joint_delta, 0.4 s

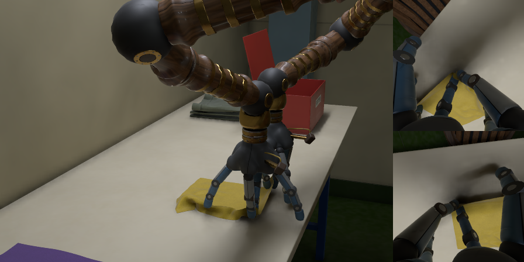R joints 67 64 -128 128 46 -81 35, 408 -210 29, 0 0 -100, 78 63 0, 0, tips 0 -12 183, 116 0 177, 0 4 181, -115 0 177. L joints 17 76 -126 117 58 -66 24, 404 -23 30, 0 0 -100, -6 100 0, 0, tips 0 8 182, 116 0 177, 1 -10 184, -115 0 177. Torso joints 453. Base. Camera 93 1127 589, 35 -89 -29, -93 -37 -1

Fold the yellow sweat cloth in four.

R506504495505499501499500t500521485i506500498m500473482r494500497 L507502497507498500499500t500480486i506500497m499531479r494500497 B500500500
